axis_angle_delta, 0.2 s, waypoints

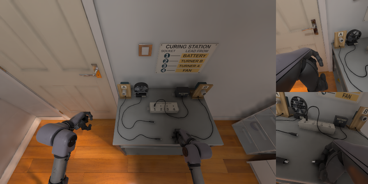R 417 -257 797, 1 40 -91, 97 -22 -9, 0, tips 15 35 107, 22 55 108, 5 44 68, -11 40 60, -27 38 55. L 455 275 979, 3 -41 -91, -96 -27 9, 11, tips 16 -28 108, 22 -64 109, 5 -44 74, -11 -40 66, -27 -38 60. Base. Head 0 54. Camera 233 0 1603, 58 0 -81, 0 -100 0

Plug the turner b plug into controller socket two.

right position: 0.1 0.1 0.3; thumb: 0.3 1.6 -0.7; index: -0.1 -1.4 -0.8; middle: 0.0 0.0 -0.2; ring: 0.0 0.1 -0.2; little: 0.0 0.1 -0.1
left position: 0.0 0.0 0.0; gripper: 1.1; thumb: 0.0 0.0 -0.1; index: 0.0 0.0 0.0; middle: 0.0 0.0 0.1; ring: 0.0 0.0 0.0; little: 0.0 0.0 0.0
base: 0.0 0.0 0.0
head: -0.1 0.0
